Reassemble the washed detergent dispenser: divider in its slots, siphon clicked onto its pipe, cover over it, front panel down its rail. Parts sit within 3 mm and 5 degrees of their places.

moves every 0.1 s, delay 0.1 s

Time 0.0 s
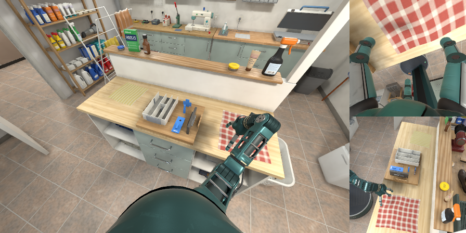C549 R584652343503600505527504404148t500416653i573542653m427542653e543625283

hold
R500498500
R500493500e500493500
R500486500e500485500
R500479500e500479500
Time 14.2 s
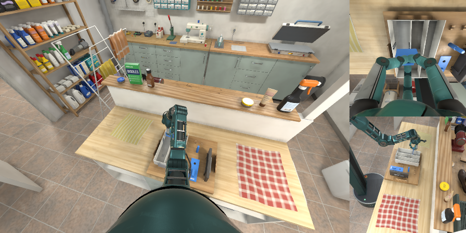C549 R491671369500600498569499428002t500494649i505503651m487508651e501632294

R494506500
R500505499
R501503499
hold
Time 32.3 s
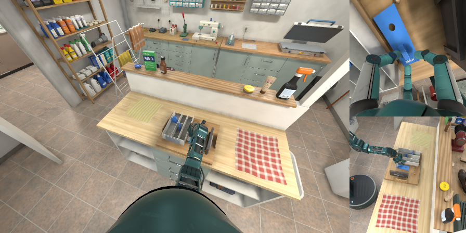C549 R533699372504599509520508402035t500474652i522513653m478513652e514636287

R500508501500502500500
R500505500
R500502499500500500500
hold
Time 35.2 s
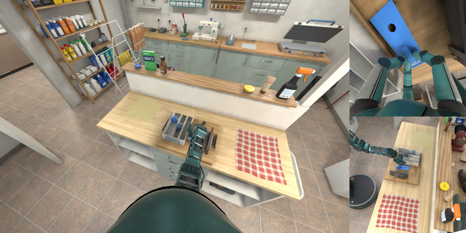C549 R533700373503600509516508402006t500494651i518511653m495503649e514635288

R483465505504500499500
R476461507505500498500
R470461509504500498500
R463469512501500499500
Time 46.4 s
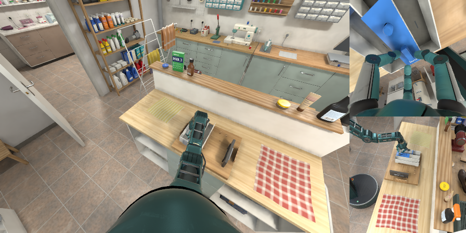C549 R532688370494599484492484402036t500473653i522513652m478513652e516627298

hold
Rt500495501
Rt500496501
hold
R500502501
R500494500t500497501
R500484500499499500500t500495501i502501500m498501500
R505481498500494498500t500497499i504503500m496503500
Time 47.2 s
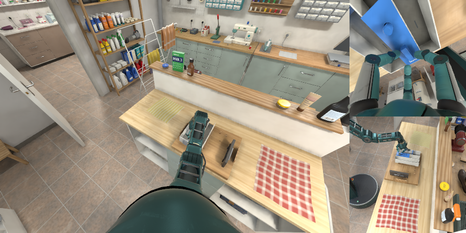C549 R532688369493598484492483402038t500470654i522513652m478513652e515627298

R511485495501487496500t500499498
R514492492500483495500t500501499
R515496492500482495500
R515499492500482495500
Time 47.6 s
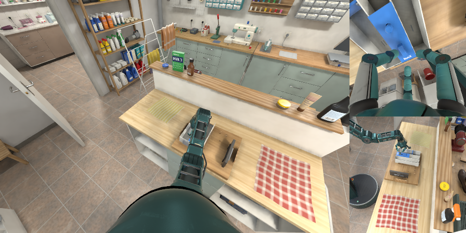C549 R536681367501599484507484402045t500468652i526515652m474515652e516628297

R515501492501482495500
R515500492501482494500
R515500492500483494500
R514500491500483495500
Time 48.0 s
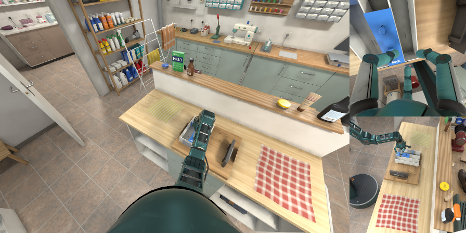C549 R543681364513598487531484406045t500469653i527515652m473515652e518630293

R514500491500482495500
R515499492501482495500
R515500492501483495500
R515500492500483495500
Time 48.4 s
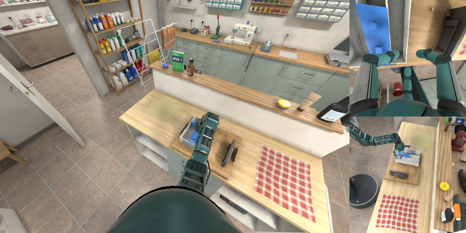C549 R549681361523597493553481418045t500469653i527515652m473515652e519632290

R515500492500482494500
R515500492501482494500
R515500491500483495500
R515499491500483495500
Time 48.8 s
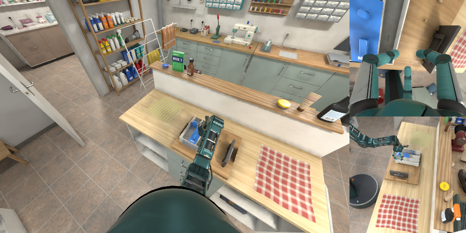C549 R556681357532595501571476434045t500469653i527515652m473515652e521634287

R515500492501482494500
R515500492501482494500
R515500491500483495500
R515500491500483495500
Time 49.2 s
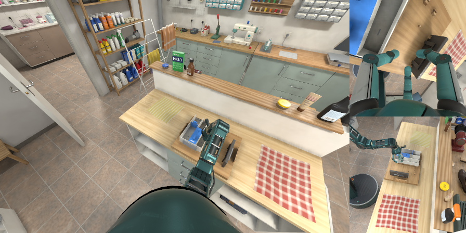C549 R562681354538592511584471454045t500469653i527515652m473515652e523636283

R516500492500482495500
R516500492500482494500
R516500491501483494500
R515500491501483495500
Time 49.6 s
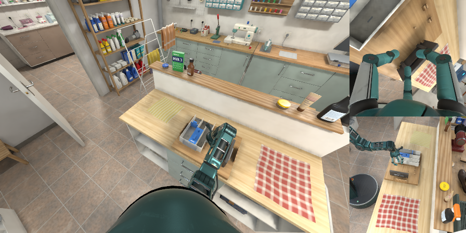C549 R569681351541588522590464477045t500469653i527515652m473515652e525636280

R515500491500482495500
R516499492500482494500
R516500492500483494500
R515500492500483495500
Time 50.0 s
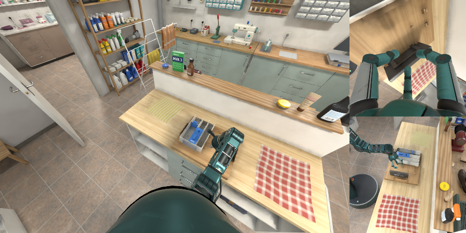C549 R576680347541585534590457500045t500469653i527515652m473515652e528637277

R516500492501483495500
R515499492501483495500
R513500492500485495500
R510500495500489496500
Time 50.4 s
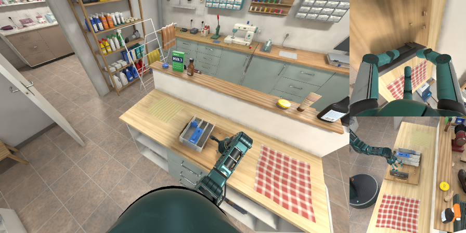C549 R582680344537581545584450522045t500469653i527515652m473515652e531637275

R506500497500494498500
R503500499500497499500
R501500500
hold
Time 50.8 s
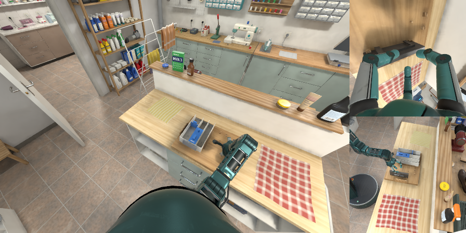C549 R585680343534580549579447531045t500469653i527515652m473515652e532636275

hold
R500502500498500502500
R500505500495500504500
R500508500492499506500
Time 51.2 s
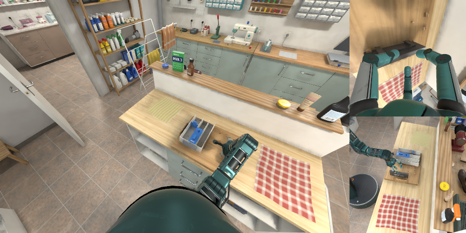C549 R585681343533582547580449533045t500469653i527515652m473515652e533636275

R500512500490499508500
R500514500491500507500
R500514500494500505500
R500512500
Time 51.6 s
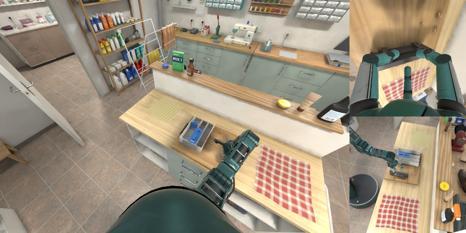C549 R585687342524590537584461539045t500469653i527515652m473515652e538630281

R500507500
R500504499
hold
hold
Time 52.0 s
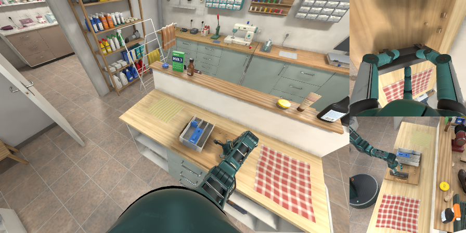C549 R585689342523590536584463539045t500469653i527515652m473515652e540628282

Rt500503500i498499500m502499500
Rt500506500i496498500m504498500
hold
Rt500505500i496498500m504498500
Rt500505500i496498500m504498500
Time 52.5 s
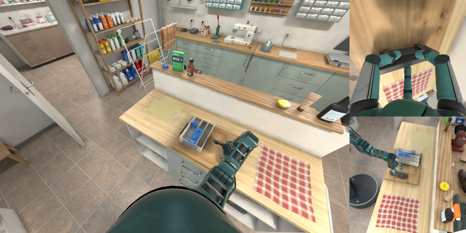C549 R585689342523590536584463539037t500474653i524514652m476514652e539628282

Rt500505500i496498500m504498500
Rt500505500i496498500m504498500
Rt500505500i496498500m499500500
Rt500500499i496498501
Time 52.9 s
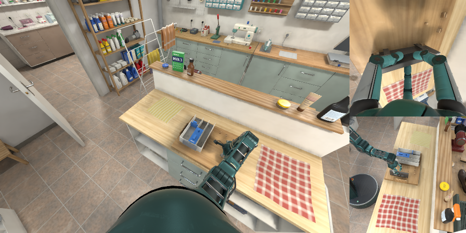C549 R585689342523590536584463539028t500480653i519511652m479512653e540628282

Ri496498500
Ri496497500
Ri495497500
Rt500499501i495497500
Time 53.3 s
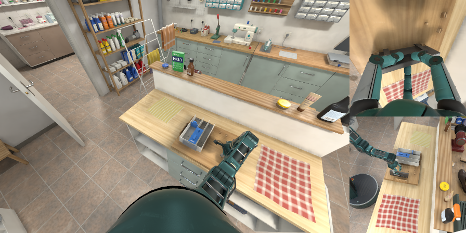C549 R585689342523590536584463539026t500480652i515509653m478513653e539628282

Ri495497500
Ri495497500
Ri495497500
Ri495497500
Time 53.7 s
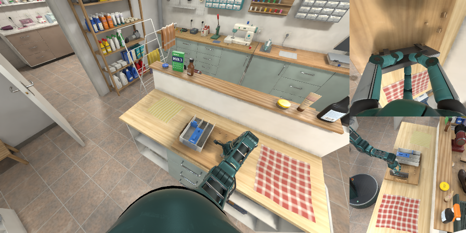C549 R585689342523590536584463539022t500479653i510505653m478513653e540628282

Rt500507497i492495495m509495497
Rt500519490i478487482m524486487
Rt500528483i468481468m536479475
Rt500524484i467481466m538478471
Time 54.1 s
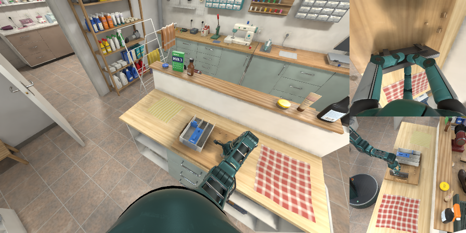C549 R585690342523590536584463539012t500486649i505503651m479512652e540628282

Rt500518488
hold
Rt500516489
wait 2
R499490500
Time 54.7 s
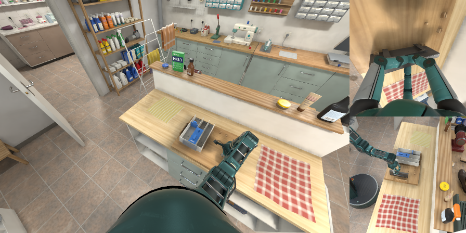C549 R585690342523590536584463539007t500493646i504502651m479512652e539628282

R497482501501502499500
R492479503505506497500
R485481503509509496500
R481482504511512495500
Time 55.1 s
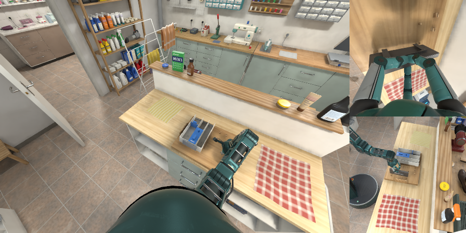C549 R583683343528588539585459533007t500493646i504502651m479512652e537631280

R479484505511513495500
R478486506510515496500
R476487507508516497500
R475489508505517498500
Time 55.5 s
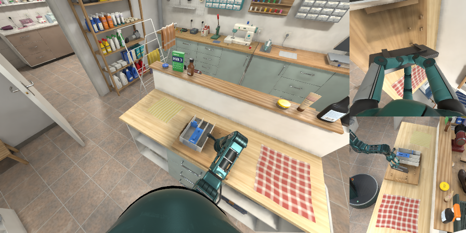C549 R575676345542580544586450508007t500493646i504502651m479512652e526639274

R474492508503518500500
R474494509502518502500
R474495508501518503500
R474496508500518503500
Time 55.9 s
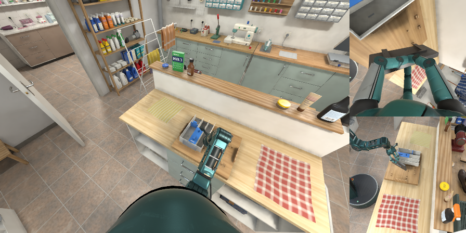C549 R564673349552578534586451483007t500493646i504502651m479512652e518642273

R474497508500518503500
R474497509499518504500
R475497509499517505500
R475498509499517505500
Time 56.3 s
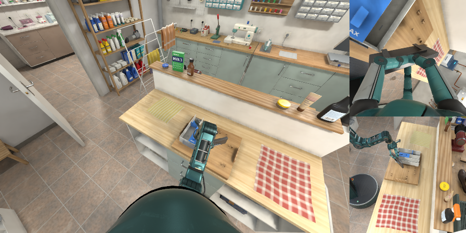C549 R553672352555582519581455461007t500493646i504502651m479512652e513641276

R475498509499518504500
R475498508498518504500
R475497508498518505500
R475497508499518505500
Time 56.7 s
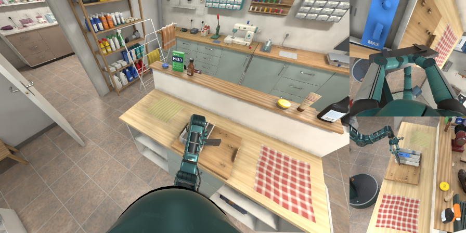C549 R542671355552585503571459442007t500493646i504502651m479512652e510639283

R475498508499518504500
R475498508499517504500
R476498508499517504500
R477498508499517504500
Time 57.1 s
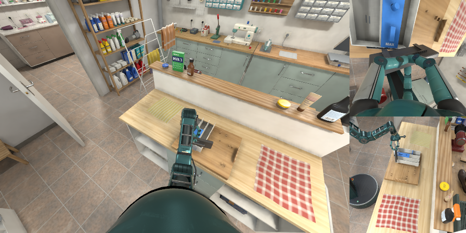C549 R531670358545588489556462426007t500493646i504502651m479512652e506635290

R478499508499516504500
R483500506499513503500
R488502504499509502500
R494504501
